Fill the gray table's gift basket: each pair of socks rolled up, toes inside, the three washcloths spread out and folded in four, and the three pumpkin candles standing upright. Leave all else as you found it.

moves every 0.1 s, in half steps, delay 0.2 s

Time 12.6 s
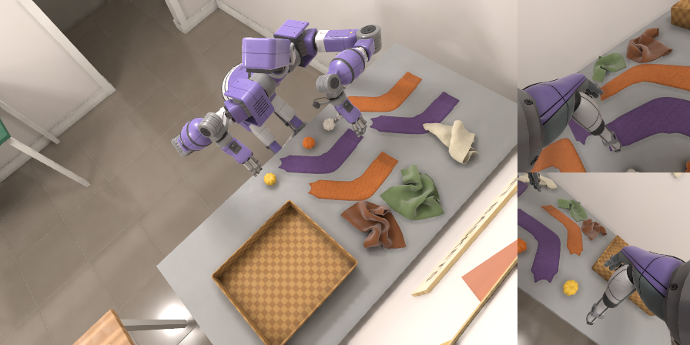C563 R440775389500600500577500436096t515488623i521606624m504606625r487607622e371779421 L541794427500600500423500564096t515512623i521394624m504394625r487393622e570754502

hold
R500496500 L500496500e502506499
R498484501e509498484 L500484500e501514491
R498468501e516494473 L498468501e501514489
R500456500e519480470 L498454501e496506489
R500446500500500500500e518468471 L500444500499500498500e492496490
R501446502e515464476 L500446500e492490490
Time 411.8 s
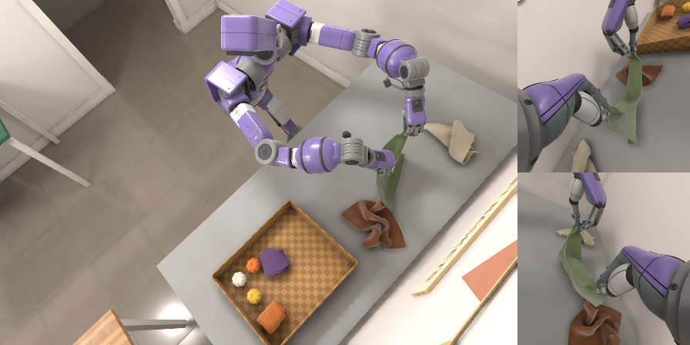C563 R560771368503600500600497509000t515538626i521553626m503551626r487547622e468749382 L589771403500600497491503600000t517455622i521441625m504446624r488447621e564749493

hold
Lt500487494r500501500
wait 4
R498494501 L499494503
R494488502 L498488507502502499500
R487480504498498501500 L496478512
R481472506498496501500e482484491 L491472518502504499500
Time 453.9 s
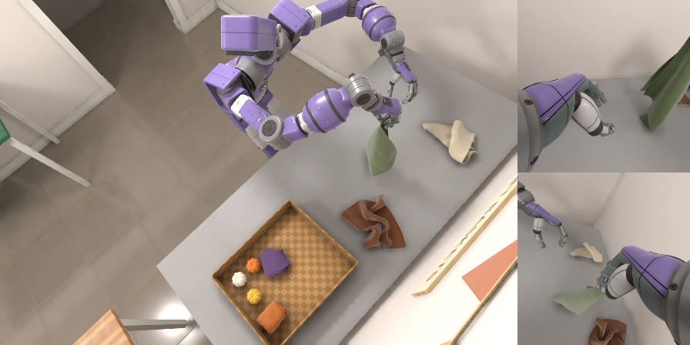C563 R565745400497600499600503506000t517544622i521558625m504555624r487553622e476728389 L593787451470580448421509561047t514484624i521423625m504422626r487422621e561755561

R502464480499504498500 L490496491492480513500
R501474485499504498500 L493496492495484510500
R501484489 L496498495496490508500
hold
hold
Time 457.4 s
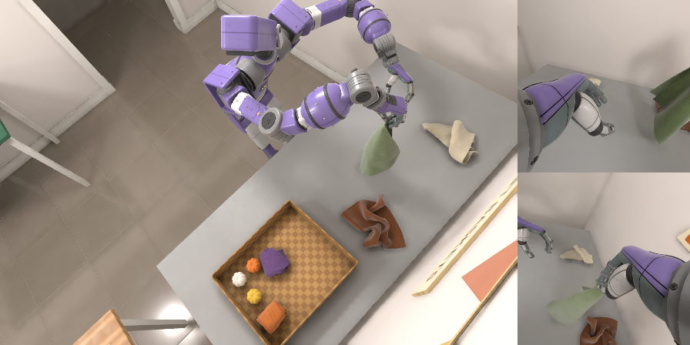C563 R565733394500600500600500500000t517544622i521558625m504555624r487553622e477722392 L591785448470571436409500542047t514484624i521423625m504422626r487422621e561755561

hold
hold
hold
hold
hold
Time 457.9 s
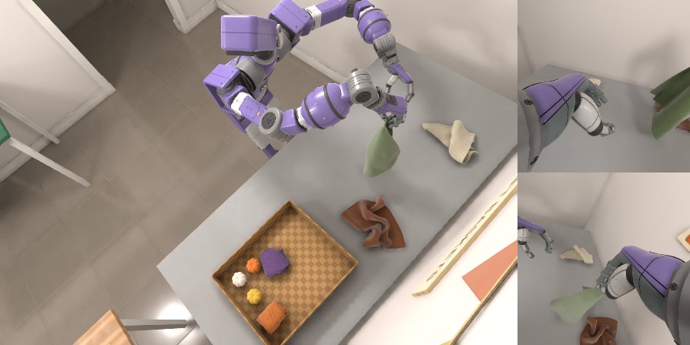C563 R565733394500600500600500500000t517544622i521558625m504555624r487553622e477722392 L591785448470571436409500542047t514484624i521423625m504422626r487422621e561755561

hold
hold
hold
hold
hold
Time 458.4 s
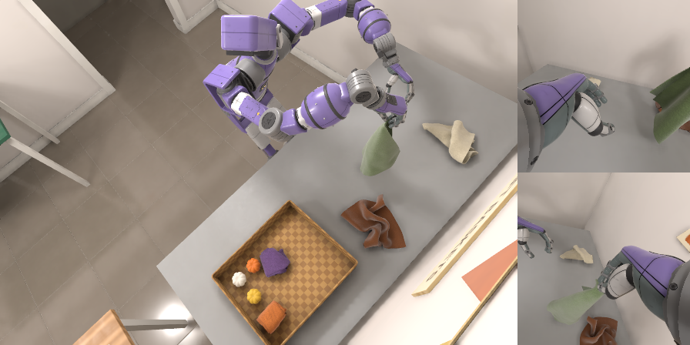C563 R565733394500600500600500500000t517544622i521558625m504555624r487553622e477722392 L591785448470571436409500542047t514484624i521423625m504422626r487422621e561755561

hold
hold
hold
hold
L499498492498500501500t501498500i500501500m500502500r500501500
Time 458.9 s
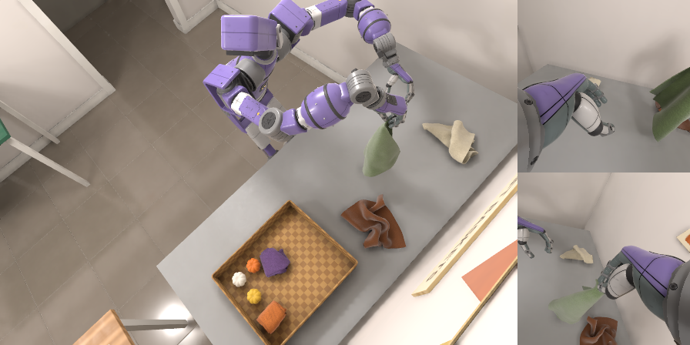C563 R565733394500600500600500500000t517544622i521558625m504555624r487553622e477722392 L591785448470571436409500542047t514484624i521423625m504422626r487422621e561755561

L502496482497502503500t501492500i500507500m500507500r500506500
L504496469493504504500t500488500i500512500m500512500r500512500
L507494458491504505500t500499500i500503500m500502500r500507500
L509492446489506506500t500493499i500503499m500502499r500506500e518508458
Re496494499 L511490439487506506500t500499500i500503500m500503500r500502500
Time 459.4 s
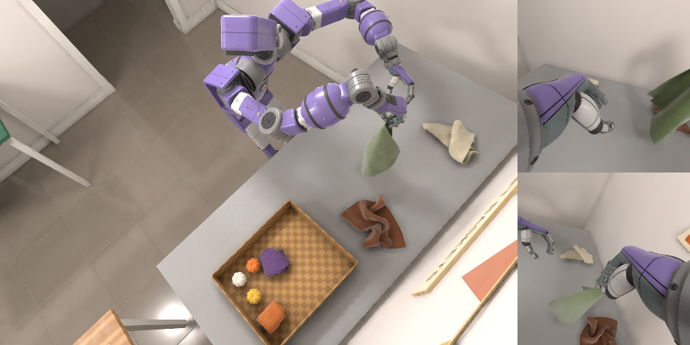C563 R565733394500600500600500500000t517544622i521558625m504555624r487553622e477722392 L591784444468569435410499543033t515477625i521429625m504429626r487428621e562757559

L510488435485506507500t500496500m500505500r500503500
L509488434484506508500t500498500i500503500m500504500
L512490435485506507500t500493498i500503499m500502499
L511490433485508507500t500499500i500501500m500501500
L509490434485508507500t500496499i500502500m500502500
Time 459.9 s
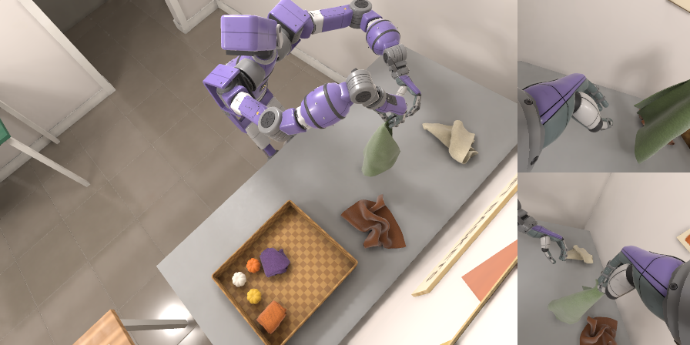C563 R565733394500600500600500500000t517544622i521558625m504555624r487553622e477721392 L593781428460558429413499549023t515472624i521434625m504434625r487434621e567760545

L508492436486506509500t501491498i500506499m500503499
L507494439487504506500t500502501i500499500m501500500
L502500444489504506500i500498501m500499501
L494504451m500498501
L488510460496500501500
